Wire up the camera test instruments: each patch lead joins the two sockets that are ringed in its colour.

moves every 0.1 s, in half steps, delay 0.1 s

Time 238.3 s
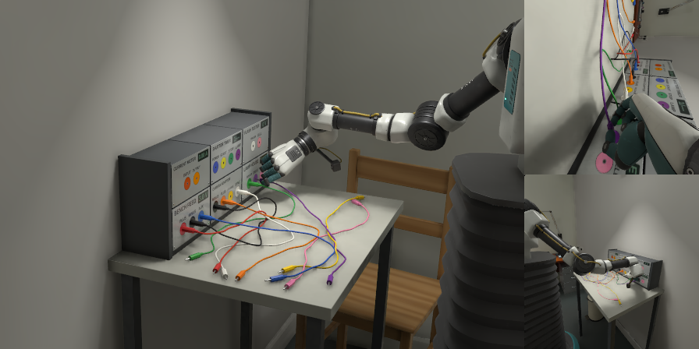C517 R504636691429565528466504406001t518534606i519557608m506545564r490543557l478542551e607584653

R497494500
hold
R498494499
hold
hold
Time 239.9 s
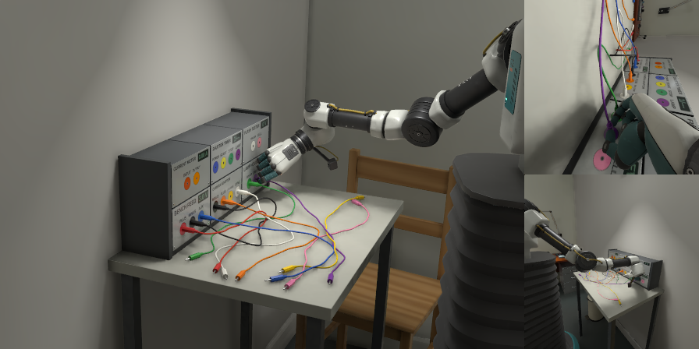C517 R503635691429565529466504406001t518535606i519556608m506545563r490543556l478542551e603582653

hold
Rt501512494i502489494
R500496497t500504498i501496498
R502496497t500499500i500501500
R506498495t500497500i500503500
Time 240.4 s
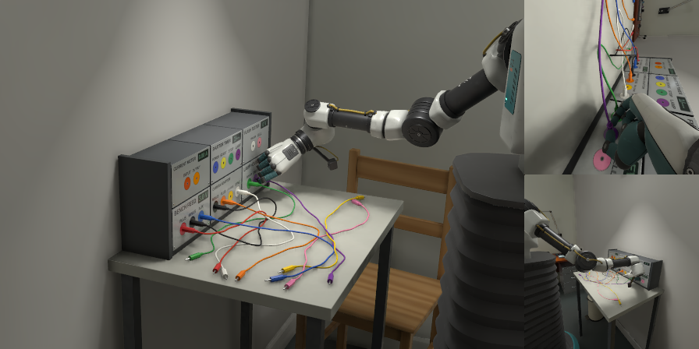C517 R503635691429565529465504406001t518534606i519557608m506545563r490543556l478542550e604582653

R513498493t500496501i500504500
R528500486t500497500i500502500
R536500483t500505500i500495500m500499512r500497510l501497509
R533500483t500505500i500495500
R523498487i501495500r500499508
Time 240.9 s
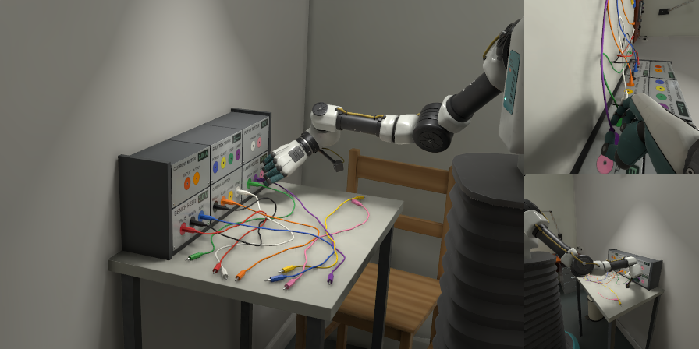C517 R508636689429565529465504406000t518535607i519556608m506543572r490540564l478539557e613586654

R511498493t500503500i501495500
Ri501495499
Rt500503500i501495499
R500496497t500503499i501495498
R497496498t499505499
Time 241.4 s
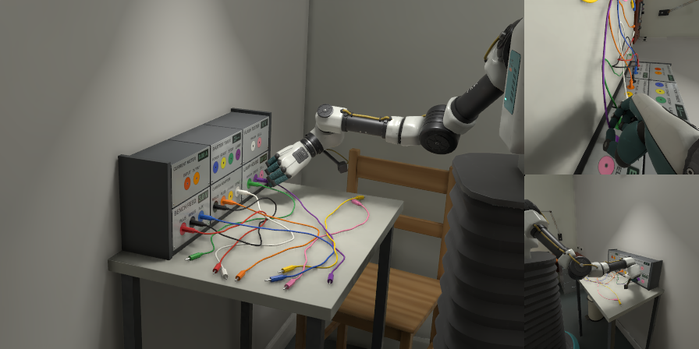C517 R509636688429565529465504406000t518537607i520551609m506544575r490540566l478539559e615587655

R494494498t500503498i500497498m500500499
R490494500t500507496i500493495m500500497r500500498l501501498
R488494503t501511493i502489492r500500497
R484494505t501513493i503488492m500500497r500500497l501500497
R481492505m500500497r500500497l500500498
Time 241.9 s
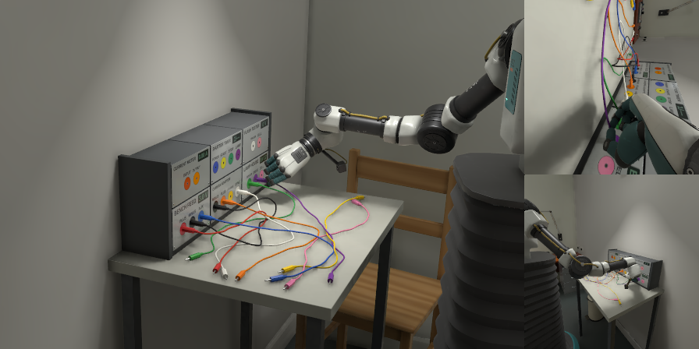C517 R508636689429565528466504406000t518538606i519551607m506544571r490540563l479539557e612586654

R478492506t501512494m500500497r500500497l500500498
R478492506m500500497r500500497l500500498
Rm500500497r500500497l501501498
R484492505m500500497l501501498
Rm500500497r500501497l500501498
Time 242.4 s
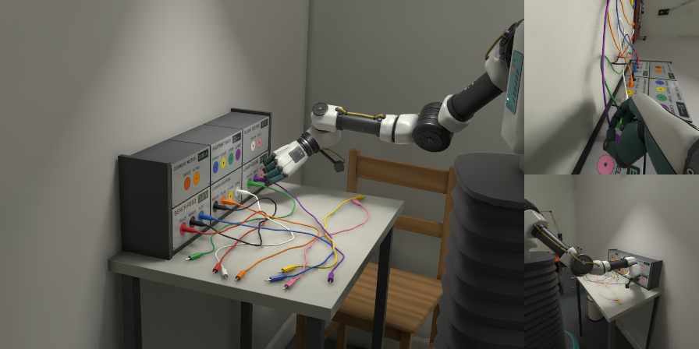C517 R507636689430565528466503406000t518538605i519551607m507544567r490540559l479540554e610585654

Rm500500497l500500498
Rl500501498
R489494501t501510496i502491495l500500499
R498496499t500504498i501499498m500500504r499500503l500500503
R505496496t499497501i499507501m500500505r499501505l501498507
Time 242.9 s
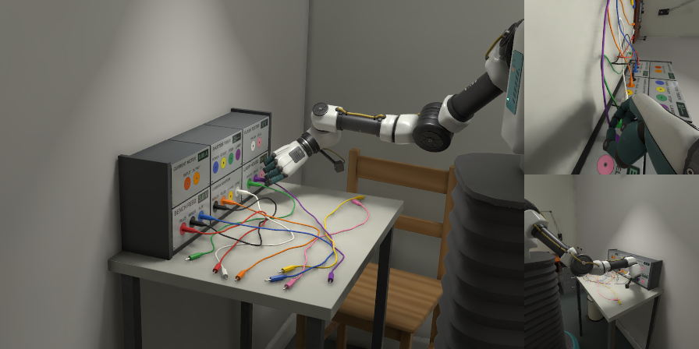C517 R507636689429565529465504406000t518538605i519552607m507544565r490541558l479541552e611586654

R506496495t499494501i498510501m499500509r500499507l500499506
R504492495t499493502i498510501
R505488496t500496501i499505500m500500505r500500502l500500502
R508476496500502500500i500501500r500500502
R514466495500508500500
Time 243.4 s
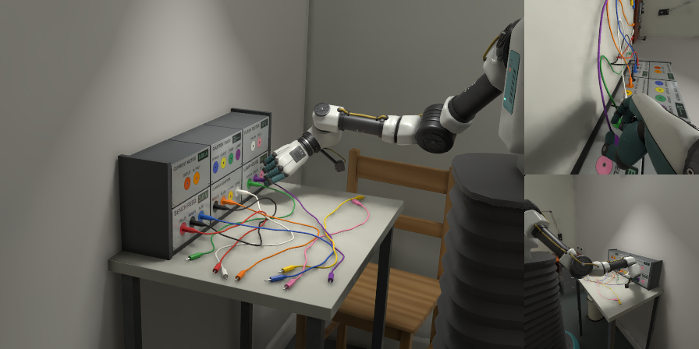C517 R508635689429565529465504406006t517532606i518562607m506543574r490540565l479539559e614586655

R521460496497516500500t500501500
R529460495497526500500
R536466495496532499500
R542478495494536501500
R545488497494540501500
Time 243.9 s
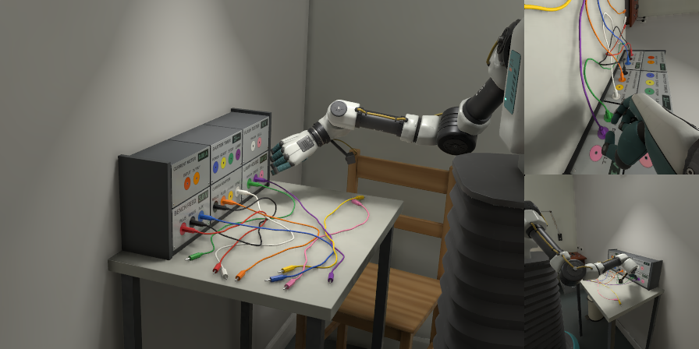C517 R515627689437566542446501416005t518532606i518562608m506543574r490540566l479539559e630589657

R545494497494542501500
R544496499494540501500
R544498499494540501500
R546500500494542501500
R544500499494542501500
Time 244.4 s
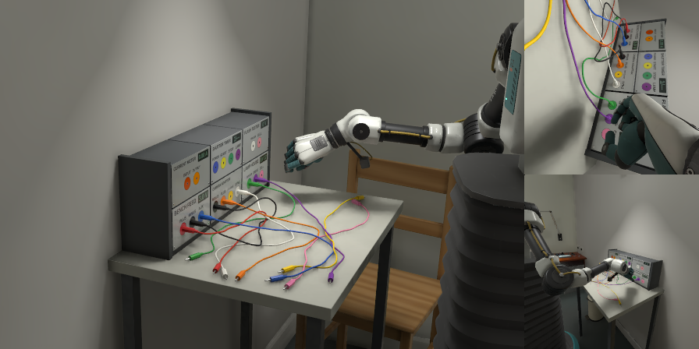C517 R527627690455568557420497440005t518532606i518562608m506543574r490540566l479539559e644592655

R544500499494542501500
R544500499494542501500
R546500500494542501500
R544502502494542501500
R544502502496542499500
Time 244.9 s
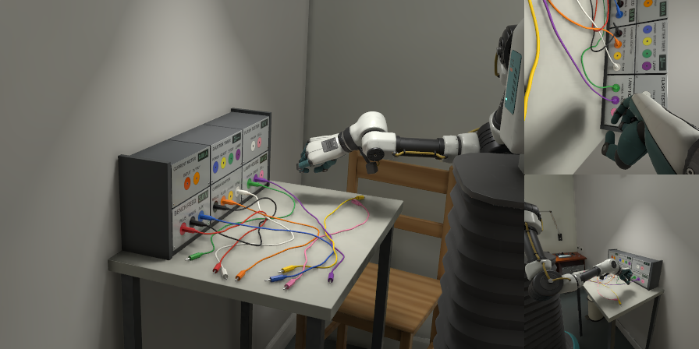C517 R539628690476572566404494472005t518533606i518562608m506543574r490540566l479539559e651595650

R544504502496542499500
R544504499496540499500
R544504499494540501500
R544506499493542499500
R544506502494542498500
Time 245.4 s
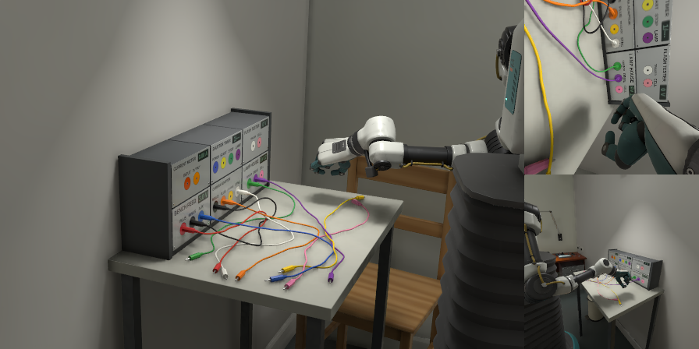C517 R552629691500575566400494507005t518533606i518562608m506543574r490540566l479539559e654598645

R543506500494540498500
R543506500496540499500
R544508499496542499500
R544508499496542499500
R543510500493540499500
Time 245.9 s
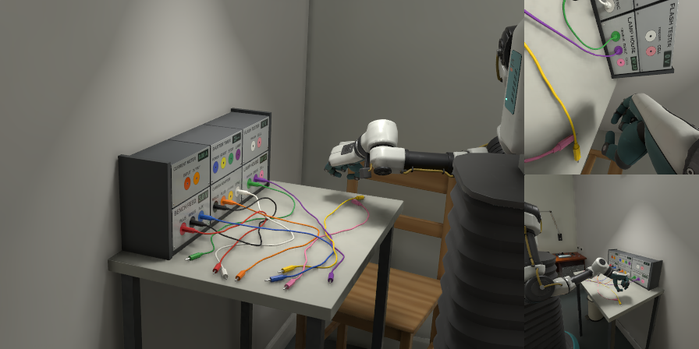C517 R565632691524579557411495544005t518533606i518562608m506543574r490540566l479539559e653601640

R543514500493540499500
R537516501496538499500
R528520499496534499500
R518522499496528499500
R511522499498520499500
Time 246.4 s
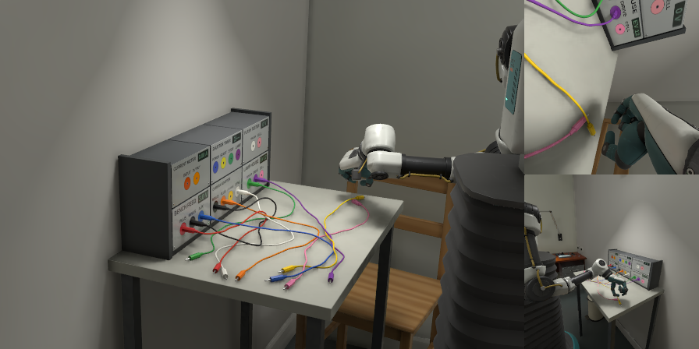C517 R573637691538581545426498567005t518533606i518562608m506543574r490540566l479539559e651603637

R504514498
R500506497500504500500
hold
hold
hold
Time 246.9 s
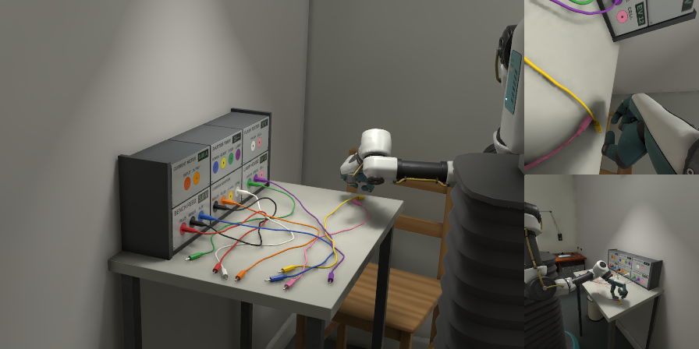C517 R574639691540581543429498571005t518533606i518562608m506543574r490540566l479539559e649604635

R500506497500496500500
R500516497500492500500
R500528497500490500500
R498530499500492500500
R498526499
R498516499500498500500
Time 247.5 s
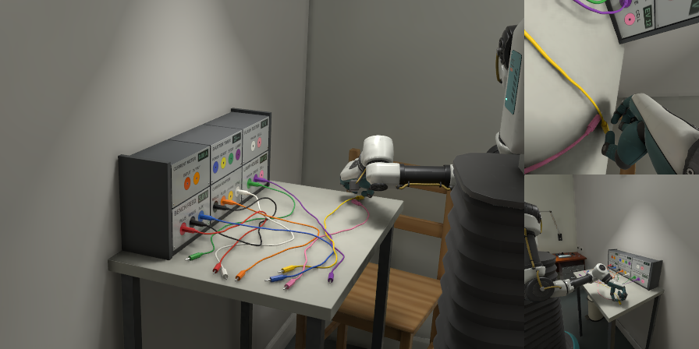C517 R574645691538581545425498566005t518533606i518562608m506543574r490540566l479539559e651605633

hold
hold
hold
Rt500504500i500495500
hold
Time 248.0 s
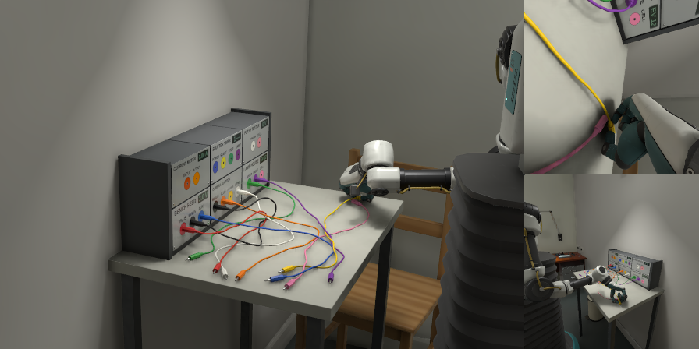C517 R573647691538581545425498566004t518533606i518561608m506543574r490540566l479539559e651605633

Ri501495500
Rt500499499i500499499
R500498497t500501498i500498498m500500498r500500499l500500499
Rt501504497i501496497m500500497r500500497l500500497
R500498500i501495498m500500497l501500497
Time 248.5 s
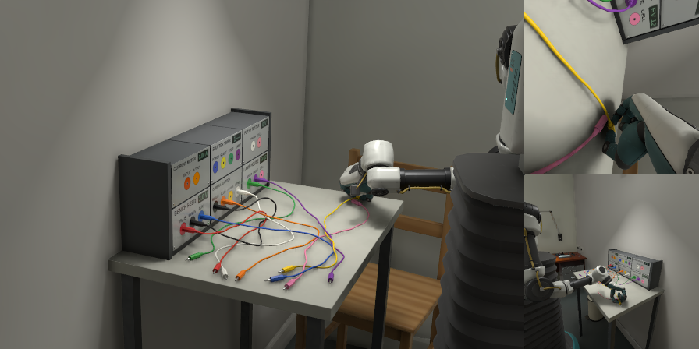C517 R573647691538581545425498566001t518535606i518558607m507544573r490540565l478539558e651605633

R502494507t501505498i501494498m500500497r500500497
R504494511m500500497r500500497l501501498
R506498512t500506498m500500497l500500498
R504500508m500500497r500500497l500500498
R502500504m500500497l500500498
